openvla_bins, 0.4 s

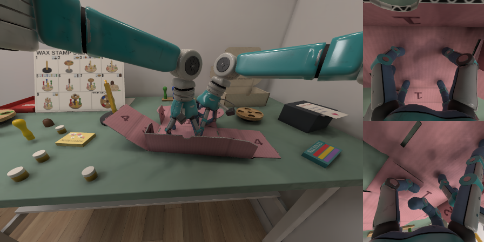R 63 2 478, -38 79 49, -92 -37 -13, 0, tips 0 -19 110, 98 0 107, 0 -17 79, -98 0 107. L 8 43 411, 0 86 50, -76 33 -56, 95, tips 0 54 123, 54 0 123, 0 -54 123, -54 0 123. Base. Head -3 30. Camera 1107, 0 -87 -50

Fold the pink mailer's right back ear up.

133 117 122 127 130 126 0 128 128 128 128 128 128 128 128 128 128 128 128 128 128 128 128 128 128 193 128 128 128 128 128 128 128 128 128 128 128 128 128 128 128 128 128
